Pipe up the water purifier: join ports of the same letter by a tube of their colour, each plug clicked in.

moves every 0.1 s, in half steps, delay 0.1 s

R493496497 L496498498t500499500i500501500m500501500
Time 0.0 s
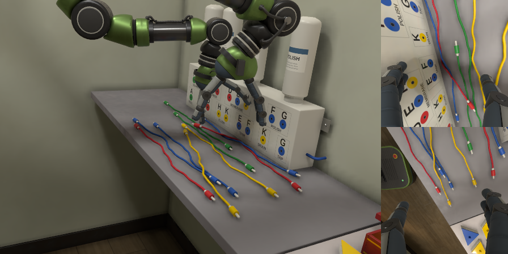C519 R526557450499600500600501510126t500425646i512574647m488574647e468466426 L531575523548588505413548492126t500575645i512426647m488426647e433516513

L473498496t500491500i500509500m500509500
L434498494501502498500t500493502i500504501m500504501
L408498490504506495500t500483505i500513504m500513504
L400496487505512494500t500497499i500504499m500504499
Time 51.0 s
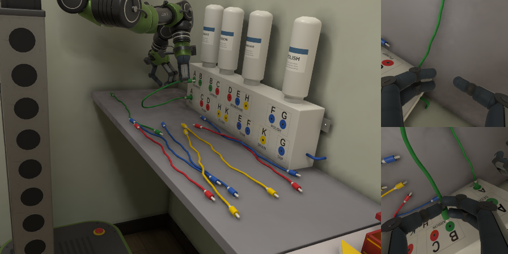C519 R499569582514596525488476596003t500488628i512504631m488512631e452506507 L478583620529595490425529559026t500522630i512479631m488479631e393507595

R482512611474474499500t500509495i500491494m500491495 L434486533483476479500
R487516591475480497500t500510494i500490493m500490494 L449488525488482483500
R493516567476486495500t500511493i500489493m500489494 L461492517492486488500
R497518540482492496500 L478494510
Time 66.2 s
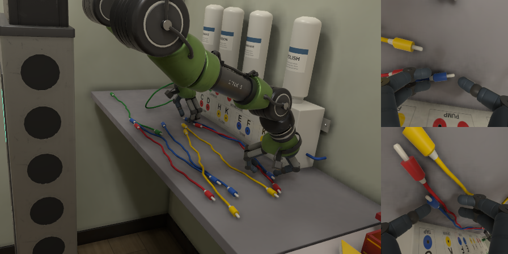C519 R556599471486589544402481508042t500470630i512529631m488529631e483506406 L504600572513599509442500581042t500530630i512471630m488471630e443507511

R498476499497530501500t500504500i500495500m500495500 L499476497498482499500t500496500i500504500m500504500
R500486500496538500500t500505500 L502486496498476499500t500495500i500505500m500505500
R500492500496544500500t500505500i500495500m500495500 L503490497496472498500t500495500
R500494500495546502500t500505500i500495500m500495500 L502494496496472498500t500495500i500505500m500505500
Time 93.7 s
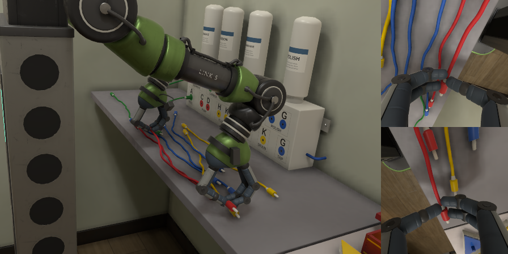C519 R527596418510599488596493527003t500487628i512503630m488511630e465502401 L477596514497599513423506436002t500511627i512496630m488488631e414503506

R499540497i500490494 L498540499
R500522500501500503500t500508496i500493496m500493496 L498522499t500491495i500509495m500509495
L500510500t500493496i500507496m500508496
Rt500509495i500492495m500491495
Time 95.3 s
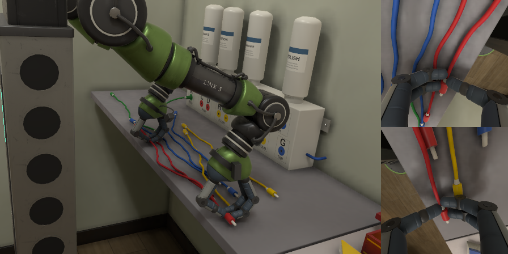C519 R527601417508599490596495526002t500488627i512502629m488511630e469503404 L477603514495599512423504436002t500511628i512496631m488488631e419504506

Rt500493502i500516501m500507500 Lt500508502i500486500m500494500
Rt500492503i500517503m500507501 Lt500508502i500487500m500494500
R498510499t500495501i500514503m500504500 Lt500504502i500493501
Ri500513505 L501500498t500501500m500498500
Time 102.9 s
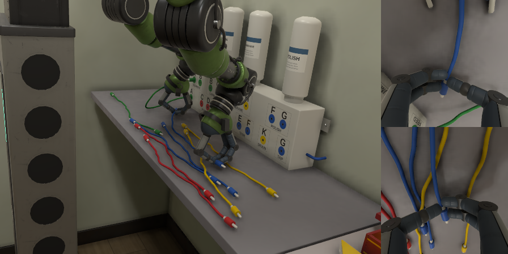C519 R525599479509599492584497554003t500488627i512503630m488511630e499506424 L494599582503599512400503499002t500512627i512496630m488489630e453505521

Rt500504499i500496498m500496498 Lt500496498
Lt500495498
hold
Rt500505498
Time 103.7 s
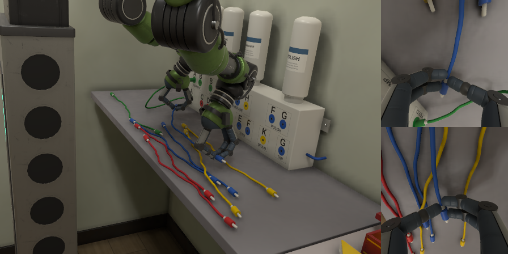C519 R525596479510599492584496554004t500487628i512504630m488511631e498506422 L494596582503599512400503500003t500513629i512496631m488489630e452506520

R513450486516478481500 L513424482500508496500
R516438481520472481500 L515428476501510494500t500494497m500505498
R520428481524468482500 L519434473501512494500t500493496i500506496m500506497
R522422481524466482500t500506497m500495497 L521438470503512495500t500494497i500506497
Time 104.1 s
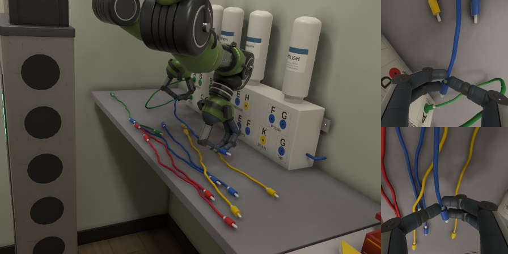C519 R527589477519598502577484562004t500487628i512504630m488511631e493507413 L496584580506599512400506504003t500513628i512496631m488489630e448506516

R523422484522464481500 L521438470503512495500t500495497i500505497m500505498
R525428485517464482500t500507496i500494496m500494496 L520444465501512494500
R527436488513462482500t500508495i500493496m500493496 L522450462502514492500
R530450492509460486500t500505498i500495498m500495498 L523462455502514492500
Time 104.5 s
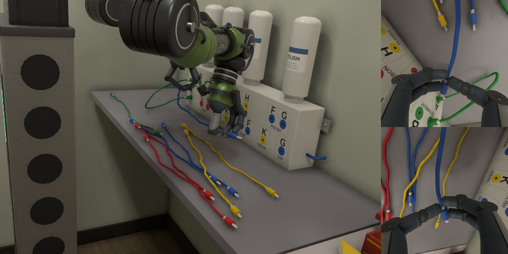C519 R531576475526595519560469573003t500487628i512504630m488511630e487506402 L500574575510599513401509511003t500513628i512496631m488489631e444507512

R534466494505458489500 L523472451502516492500
R535480496501456494500i500495497 L523482447500516491500
R538490500496456498500 L522488442500516491500
R538494504493454501500 L522492438501516489500
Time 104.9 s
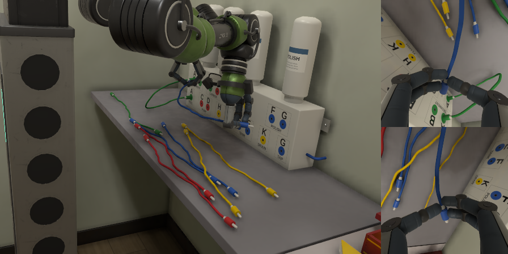C519 R537570475526592529539462584003t500487629i512504631m488511631e485506399 L504569567516598513403513520003t500513628i512496631m488489631e440507509

R538498509488454503500 L521494435501516489500
R538500513484456501500 L520494432500516491500
R537504515481456502500 L518496431500514491500
R537510519478458501500 L518496431500514491500
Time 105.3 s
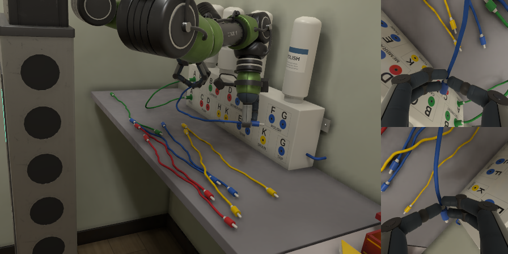C519 R543569476518594530519466592003t500487629i512504631m488511631e488506405 L508568558522597512405518527003t500513628i512496631m488489631e435506507

R536520521476460500500 L516496432500514491500
R535534525472460498500 L517494431499514493500
R534550527472462498500 L515494430499514493500
R533564529473462496500 L514494427497514492500
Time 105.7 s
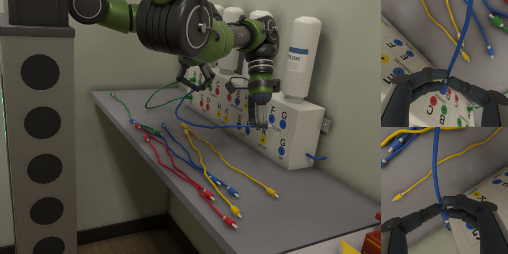C519 R550573479511597520493481598003t500487629i512504631m488511631e494507414 L512567545527596510409522536003t500513628i512496631m488489631e430506506

R533576529478464496500t500507496i500494496m500494496 L513496429497512492500
R532578526483468494500t500508495i500493495m500493496 L511496434499512493500
R527572523486472496500t500509495i500492495m500492496 L507496446498510495500
R520558518491480496500t500510494i500491494m500491495 L505498460
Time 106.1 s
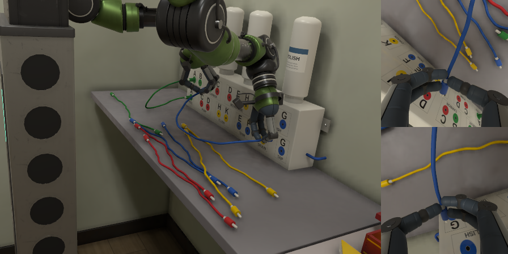C519 R556584484510599508473495596003t500487628i512504631m488511631e501505426 L514567534532595507413526542003t500513628i512496631m488489631e427506507

R513540510t500511493i500490494m500490494 L504498478499504497500
R507524503t500512492
Rt500510494m500491495 L500498496
Rt500506497i500494497m500494497
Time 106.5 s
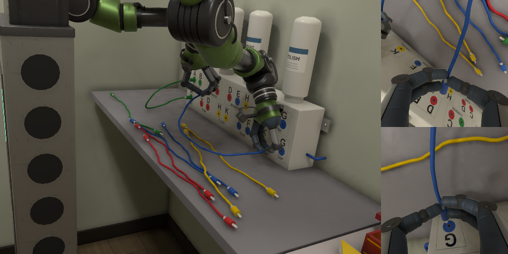C519 R558593486511599505464499593002t500488628i512503630m488510631e505504432 L515566529534594506415528545003t500513628i512496631m488489631e426505508

Rt500504498i500495497m500495497
hold
Rt500505498
R500500500
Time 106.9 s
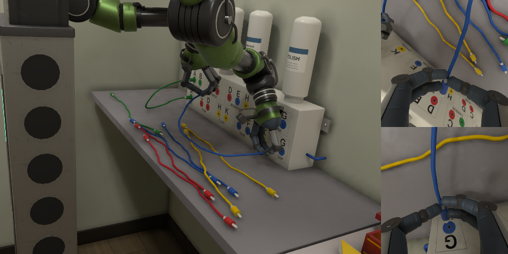C519 R559593486511599505464499593003t500487628i512503631m488510631e505504432 L515566529534594506415528545003t500513628i512496631m488489631e426505508

R505500504
R510498507500502500500
R514498509
R515500509
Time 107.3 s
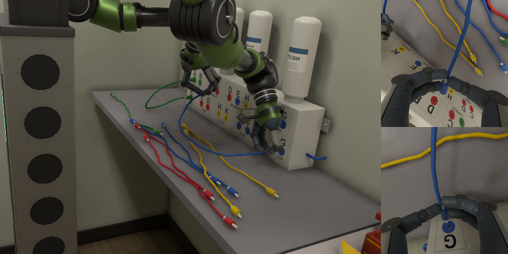C519 R559593487511599505465499594003t500487628i512503631m488511631e505503433 L515566529534594506415528545003t500513628i512496631m488489631e426505508

R514502509
R513504506
R511502505
R511500505
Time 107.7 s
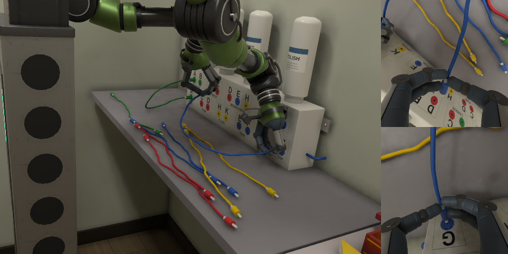C519 R562594489511599505465499594003t500487628i512503631m488511631e507502436 L515566529534594506415528545003t500513628i512496631m488489631e426505508

R511500505
R511500505
R509498504t500506497i500494496m500494497
R509498504t500508496i500493496
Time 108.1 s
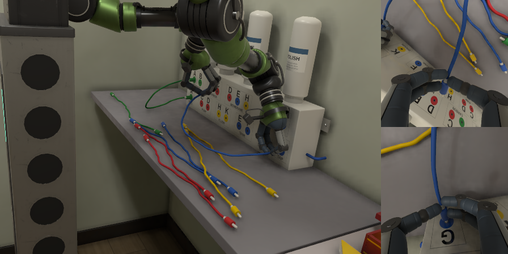C519 R563594489511599505465499594003t500487628i512503631m488510631e509502438 L515566529534594506415528545003t500513628i512496631m488489631e426505508

R507498503t500509495i500492495m500492496
Rt500510494i500491494m500491495
Rt500511493i500490493m500490494
Rt500512493
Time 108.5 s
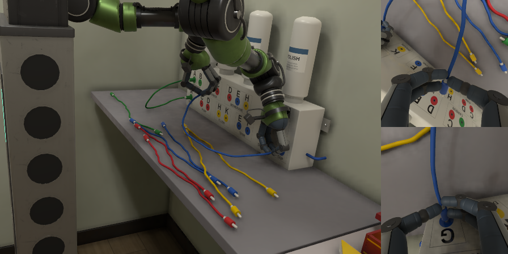C519 R564594490511599505465499594002t500488628i512503631m488510631e509501438 L515566529534594506415528545003t500513628i512496631m488489631e426505508

hold
R505498503
R511498505
R516496508
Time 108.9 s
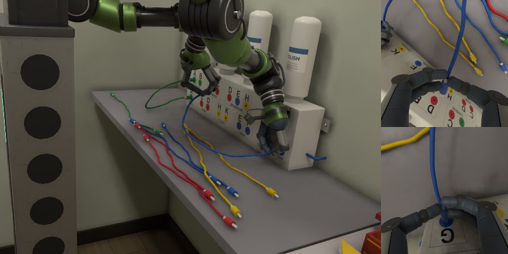C519 R564594490511599505465499594002t500488628i512503631m488510631e510501438 L515566529534594506415528545003t500513628i512496630m488489631e426505508

R521494512
R525494514
R528494515
R523496513500496500500
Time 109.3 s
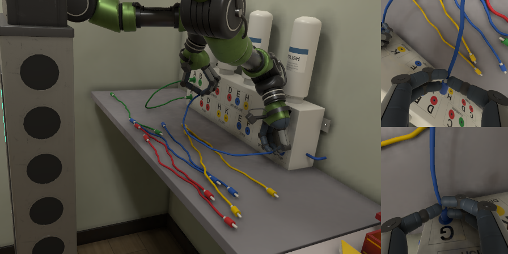C519 R566594490511599505465499594002t500488628i512503631m488511631e511501440 L515566529534594506415528545003t500513628i512496630m488489631e426505508

R523494513501492498500
R521496512501492498500
hold
R514496509503500499500
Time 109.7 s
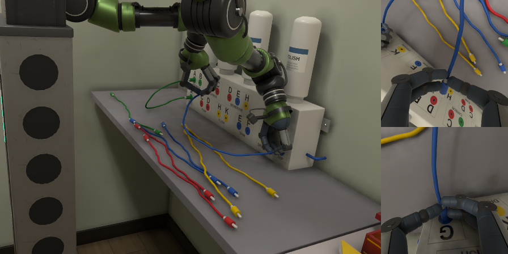C519 R566594490510599504463500593002t500488628i512503631m488511631e511500440 L515566529534594506415528545003t500513628i512496630m488489631e426505508

R503498503503506499500
R497498501
R494498499
R495498497500502500500
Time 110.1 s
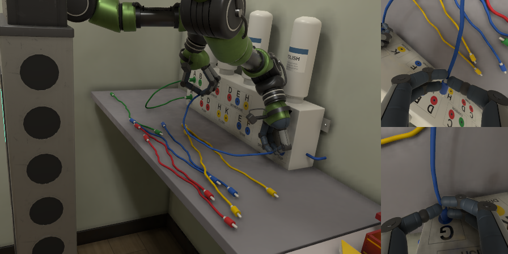C519 R566594490511599505465499594002t500488628i512503630m488511631e511501439 L515566529534594506415528545003t500513628i512496630m488489631e426505508

hold
hold
Rt500509495i500492495m500492495
hold
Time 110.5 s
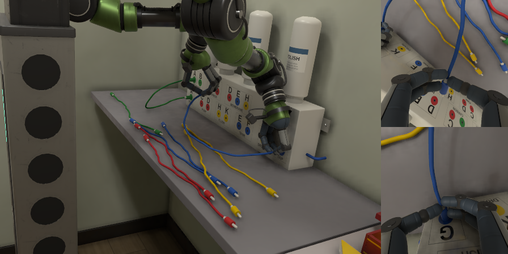C519 R565594490511599505465499594002t500488628i512503630m488511631e510501439 L516566529534594506415528545003t500513628i512496630m488489631e426505508

R496500498t500510494i500491494m500491494
Rt500511493i500490493m500490494
hold
Rt500510494i500491494m500491494
R496498498t500504497i500500497m500497497
R495494497t500495501i500512500m500506499
R493486497t500490502i500517500m500510500
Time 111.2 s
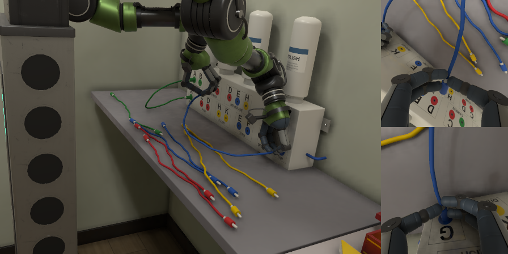C519 R565594490511599505465499594002t500488628i512504630m488511631e510501439 L515566529534594506415528545003t500513628i512496630m488489631e426505508

R490478493t500489502i500517500m500511500 L500500496
R487472485502504501500i500510501m500507501 L507500490500502500500
R479468473504510502500t500497500 L516500479499506502500
R470468455505518503500 L531502466499512502500
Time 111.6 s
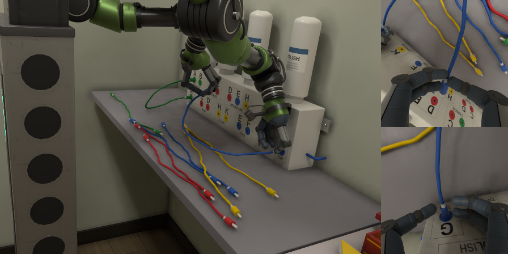C519 R564592490511599505465499594024t500479629i512519630m488520630e508502437 L515566529534594506415528545003t500513628i512496630m488489631e426505508

R464470439509524504500t500501500 L545504450498516504500
R458474423512532503500 L561504436497522503500
R456480414514538504500 L572506425497526503500
R454484408514542504500 L578506417498528504500
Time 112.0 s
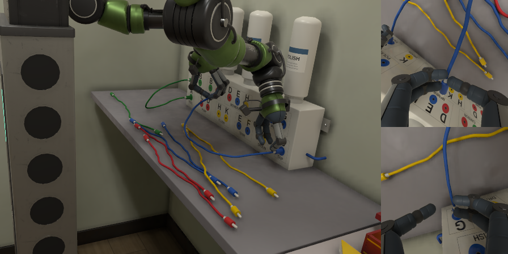C519 R559586481510599508478494597027t500478629i512521631m488521631e502505426 L523567522533595502419527552003t500513628i512496630m488489631e432506510

R453486406516542503500 L579506415497528505500
R453486406516542503500 L581506414499528506500
R453486406515542500500 L581506416500528509500
R453486406515542500500 L581506416506528511500t500494497
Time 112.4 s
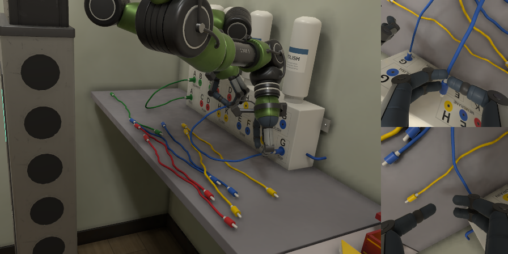C519 R552584466511598514502485599026t500478629i512521631m488521631e492507411 L536569508530595496427525564003t500513628i512497630m488489631e447507509

R454486408513542500500 L577506419509528515500t500493496i500506497m500506497
R459486417513538500500 L573510424514526517500t500491495i500507496m500507496
R464488430512532499500 L563514435516522518500t500490494i500508495m500508495
R470492446510526498500 L552516449518516517500t500489493i500509494m500509495
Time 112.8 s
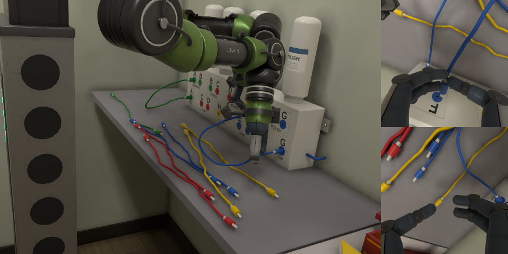C519 R545581451515597520525477594026t500478629i512521631m488521631e479505399 L549570495521598497436516575002t500513628i512497630m488489631e465503504

R478494461505518498500 L537516467516512514500t500488492i500510494m500510494
R486496478503510497500 L522516481513506510500t500491495i500508496m500508496
L510512493t500495498i500504498m500505498
R496498498500502500500 L503508499
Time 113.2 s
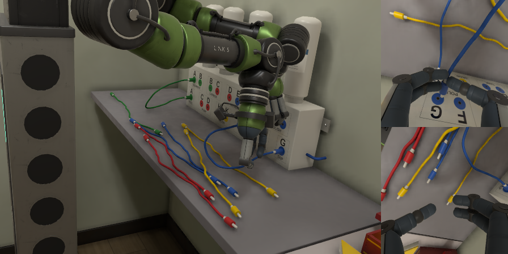C519 R542580443518596522535473589026t500478629i512521631m488521631e471503395 L557573488513599504442504581001t500511628i512498630m488489630e480497497

Lt500495498
L500500500500500500500
hold
hold
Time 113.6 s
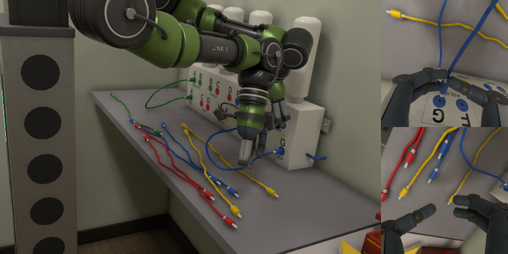C519 R541580443518596522537473589026t500478629i512521631m488521631e470503395 L558575488511599506442501581002t500512628i512497631m488489631e482496496

hold
hold
L497498503
R497498503 L494500504
hold
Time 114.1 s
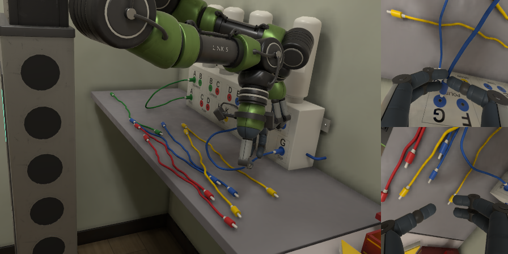C519 R541580443518596522537473589026t500478629i512521631m488521631e470503395 L558574488511599506442501581002t500512629i512497631m488489631e483496496

R497498503
hold
hold
L505498503500502500500
L513498506
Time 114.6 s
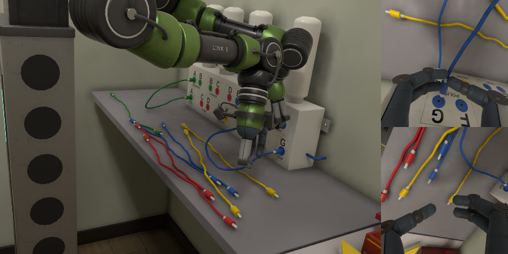C519 R541580443518596522537473589026t500478629i512521631m488521631e471503395 L557575488511599506442501581002t500512629i512497631m488489631e482496497

L516498508
L515498509
L514500509
L512502508
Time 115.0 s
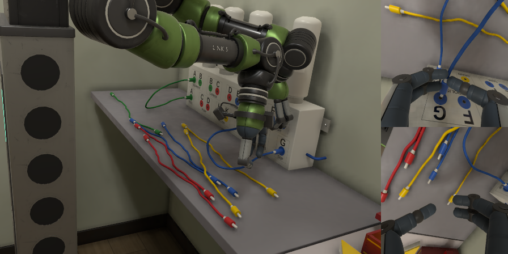C519 R541580443518596522537473589026t500478629i512521631m488521631e471503395 L560575489511599506443501582002t500512629i512497631m488489631e485495496

L510504507
L510502507
L510500507
L511498505
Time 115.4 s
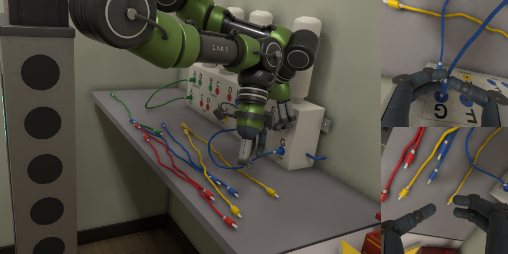C519 R541580443518596522537473589026t500478629i512521631m488521631e471503395 L562575490511599506443501582002t500512629i512497631m488489631e487494496

L509498504t500494497i500505497m500506497
Lt500493496i500506496m500507496
Lt500494497i500505497m500506497
Lt500496498i500504498m500504498
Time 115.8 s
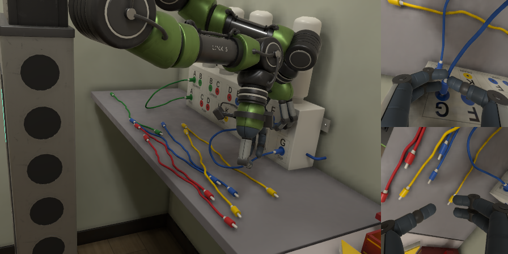C519 R541580443518596522537473589026t500478629i512521631m488521631e471503395 L563575491510599506443501582002t500512628i512497631m488489631e489493496

L501496503
Lt500497499i500503498
Lm500503498
L501498503
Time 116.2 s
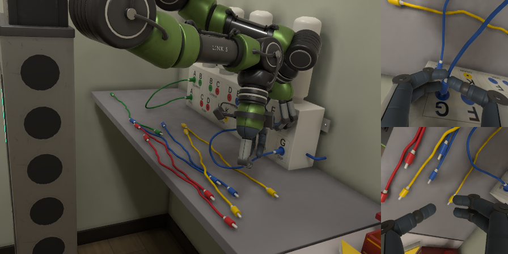C519 R541580443518596522537473589026t500478629i512521631m488521631e471503395 L563575491511599506443501582003t500513629i512497631m488489631e489493496

L505498504
L512498508
L517496510
L521494512
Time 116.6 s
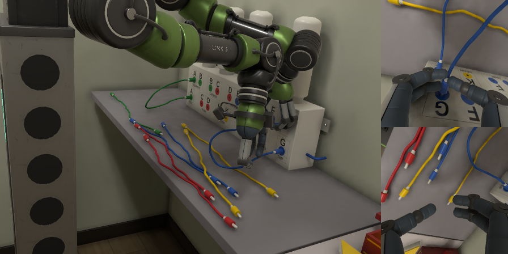C519 R541580443518596522537473589026t500478629i512521631m488521631e471503395 L564575491510599506443501582003t500513629i512497631m488489631e489493496

L525494512
L529494513501502498500
L529494513501504498500t500494497m500505498
L519498511500510500500i500505496
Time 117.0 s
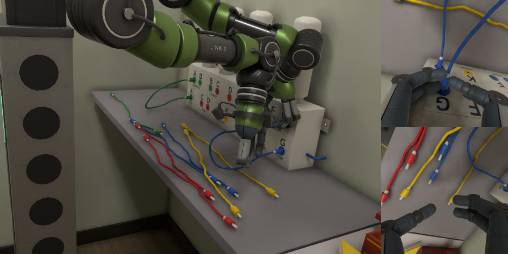C519 R540580443518596522537472589026t500478629i512521631m488521631e471503395 L566575492510599506443501582005t500514629i512495632m488488631e492491496

L517498510500508500500
L516500508t500493497i500507495m500506497
L509500504500496500500
L498500499501490498500t500492496i500508495m500506497
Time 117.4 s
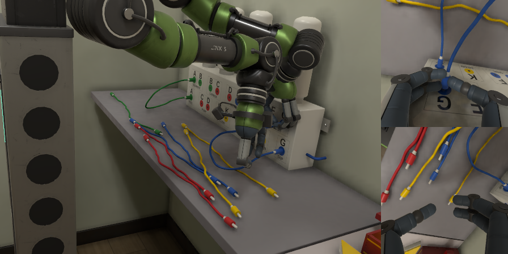C519 R540580443518596522537472589026t500478629i512521631m488521631e471503395 L566575492510599506447500585004t500513628i512495632m488489631e492491496

L493502497
L489502495t500491496m500507496
L489502495t500491496i500509494m500508496
L488502497
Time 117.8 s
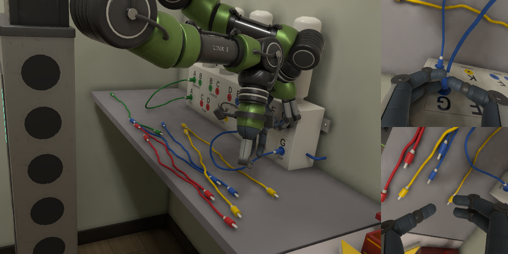C519 R541580443518596522537473589026t500478629i512521631m488521631e471503395 L566575492511599507444500583003t500512628i512495632m488489631e491492496

Lt500490495i500510493m500509495
L490502498
hold
Lt500489494i500512492m500510494
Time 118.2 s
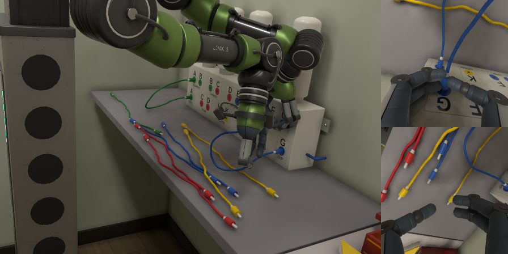C519 R541580443518596522537473589026t500478629i512521631m488521631e471503395 L565575492511599507444500583003t500512628i512495632m488489631e490492496

hold
hold
Lt500488493i500513491m500511493
hold
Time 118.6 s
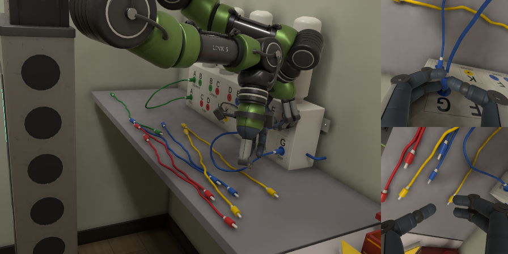C519 R541580443518596522537473589026t500478629i512521631m488521631e470503395 L565575492510599507443500582003t500512628i512494633m488489631e490492496

hold
hold
hold
hold
